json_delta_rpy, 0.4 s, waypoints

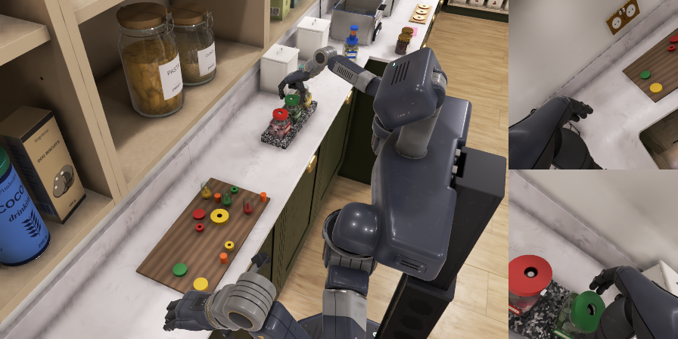R 519 -571 131, 0 0 -100, 100 -7 0, 68, tips 15 5 124, 24 88 125, 6 89 126, -10 40 64, -22 40 58. L 299 457 259, 0 0 -100, -100 0 0, 96, tips 15 12 123, 21 -106 124, 4 -106 125, -13 -107 122, -28 -104 102. Base. Camera 37 760 1047, 32 -66 -68, -90 -44 0

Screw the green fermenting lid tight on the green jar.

{"right": {"position": {"x": 0.8, "y": -0.8, "z": -0.7}, "rotation": {"roll": -0.2, "pitch": 0.2, "yaw": 37.5}, "thumb": {"thumb_x": 0.1, "thumb_y": 0.9, "thumb_z": 0.0}, "index": {"index_x": 0.0, "index_y": 0.2, "index_z": 0.0}, "middle": {"middle_x": 0.0, "middle_y": 0.5, "middle_z": 0.0}, "ring": {"ring_x": 0.0, "ring_y": 0.0, "ring_z": 2.0}, "little": {"little_x": 0.2, "little_y": 0.0, "little_z": 0.1}}, "left": {"position": {"x": 0.2, "y": -0.4, "z": 0.1}, "rotation": {"roll": -0.1, "pitch": 0.0, "yaw": 0.0}}, "base": {"forward": -0.2, "left": -0.1, "turn_left": 0.0}}
